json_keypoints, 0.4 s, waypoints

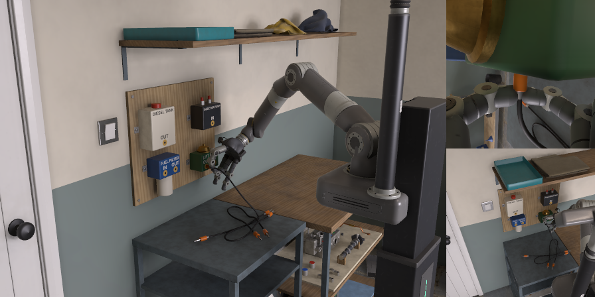R 737 4 1004, 24 80 -55, 6 -57 -82, 2, tips 0 -15 156, 30 107 171, 0 10 158, -30 107 171. Camera -529 1396 1600, 63 -73 -26, -76 -65 -1
{"arm": {"points": [708.6, -92.5, 1068.9, 736.8, 10.1, 1012.4, 738.1, -2.3, 994.6], "thumb": [0.0, -14.7, 156.3], "index": [30.3, 106.7, 171.2], "middle": [0.0, 10.3, 158.5], "ring": [-30.3, 106.7, 171.2]}}

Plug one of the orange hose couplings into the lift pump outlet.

{"arm": {"points": [707.7, -94.9, 1069.1, 734.3, 7.5, 1011.6, 735.4, -4.0, 995.2], "thumb": [0.0, 4.1, 144.7], "index": [30.3, 108.1, 170.5], "middle": [0.0, -19.5, 136.9], "ring": [-30.3, 108.1, 170.5]}}
